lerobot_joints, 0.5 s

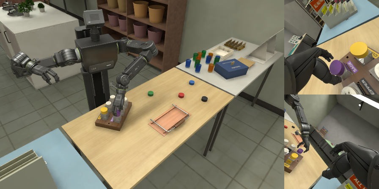R joints 139 104 -102 116 121 -65 -21, 400 -364 353, 38 32 -87, 67 55 50, 55, tips 12 6 104, 20 73 105, 5 73 105, -8 34 55, -18 33 50. L joints 107 16 -116 95 78 -38 46, 535 -61 116, 0 0 -100, -72 69 0, 57, tips 13 -5 104, 20 -74 105, 5 -74 106, -8 -34 55, -18 -33 49. Torso joints 657. Base. Camera 1409 -392 970, -68 40 -61, 49 87 2
{"right_j1.pos": 139.3, "right_j2.pos": 103.8, "right_j3.pos": -101.7, "right_j4.pos": 115.8, "right_j5.pos": 121.5, "right_j6.pos": -64.6, "right_j7.pos": -21.2, "right_grip.pos": 68, "right_thumb_x.pos": 12.2, "right_thumb_y.pos": 5.9, "right_thumb_z.pos": 104.3, "right_index_x.pos": 20.0, "right_index_y.pos": 73.0, "right_index_z.pos": 104.9, "right_middle_x.pos": 5.2, "right_middle_y.pos": 73.0, "right_middle_z.pos": 105.3, "right_ring_x.pos": -8.3, "right_ring_y.pos": 33.9, "right_ring_z.pos": 55.1, "right_little_x.pos": -17.9, "right_little_y.pos": 32.9, "right_little_z.pos": 49.9, "left_j1.pos": 107.3, "left_j2.pos": 15.8, "left_j3.pos": -116.1, "left_j4.pos": 95.1, "left_j5.pos": 77.9, "left_j6.pos": -38.0, "left_j7.pos": 46.3, "left_grip.pos": 70, "left_thumb_x.pos": 12.7, "left_thumb_y.pos": -4.9, "left_thumb_z.pos": 104.4, "left_index_x.pos": 20.2, "left_index_y.pos": -74.3, "left_index_z.pos": 105.5, "left_middle_x.pos": 5.3, "left_middle_y.pos": -74.1, "left_middle_z.pos": 105.6, "left_ring_x.pos": -8.1, "left_ring_y.pos": -33.5, "left_ring_z.pos": 55.1, "left_little_x.pos": -18.2, "left_little_y.pos": -32.6, "left_little_z.pos": 49.4, "t1.pos": 656.8, "forward.pos": 0.0, "left.pos": 0.0, "turn_left.pos": 0.0}

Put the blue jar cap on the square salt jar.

{"right_j1.pos": 139.4, "right_j2.pos": 103.7, "right_j3.pos": -101.7, "right_j4.pos": 115.7, "right_j5.pos": 121.5, "right_j6.pos": -64.6, "right_j7.pos": -21.1, "right_grip.pos": 67, "right_thumb_x.pos": 12.4, "right_thumb_y.pos": 6.1, "right_thumb_z.pos": 104.4, "right_index_x.pos": 20.0, "right_index_y.pos": 73.2, "right_index_z.pos": 104.9, "right_middle_x.pos": 5.4, "right_middle_y.pos": 73.7, "right_middle_z.pos": 105.4, "right_ring_x.pos": -8.3, "right_ring_y.pos": 33.8, "right_ring_z.pos": 54.5, "right_little_x.pos": -17.9, "right_little_y.pos": 33.0, "right_little_z.pos": 49.7, "left_j1.pos": 114.2, "left_j2.pos": 33.3, "left_j3.pos": -121.4, "left_j4.pos": 111.3, "left_j5.pos": 71.5, "left_j6.pos": -39.5, "left_j7.pos": 54.0, "left_grip.pos": 73, "left_thumb_x.pos": 12.1, "left_thumb_y.pos": -3.7, "left_thumb_z.pos": 104.4, "left_index_x.pos": 20.1, "left_index_y.pos": -75.7, "left_index_z.pos": 105.4, "left_middle_x.pos": 5.3, "left_middle_y.pos": -75.7, "left_middle_z.pos": 105.6, "left_ring_x.pos": -8.1, "left_ring_y.pos": -33.5, "left_ring_z.pos": 55.2, "left_little_x.pos": -17.9, "left_little_y.pos": -32.7, "left_little_z.pos": 49.1, "t1.pos": 656.2, "forward.pos": 0.0, "left.pos": 0.0, "turn_left.pos": 0.0}
